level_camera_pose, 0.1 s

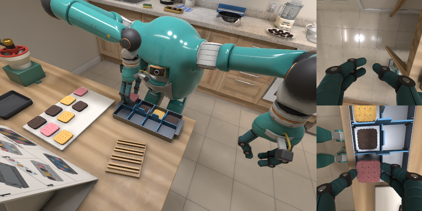R -74 446 516, 0 100 -1, -42 -1 -91, 45, tips 0 -33 145, 12 30 147, -12 29 147. L 287 358 205, 11 99 -4, -91 11 41, 12, tips 0 15 145, 12 -14 146, -12 -14 146. Base. Camera 510, 6 69 72, 100 -8 0
R481612379500600499458499409045t500500500i500500500m500500500 L572590301511599496409511541012t500500500i500500500m500500500 B500500500

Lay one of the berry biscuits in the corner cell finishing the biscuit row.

R481612379500600499460499409031t500509498i500494499m500493499 Lm500501500
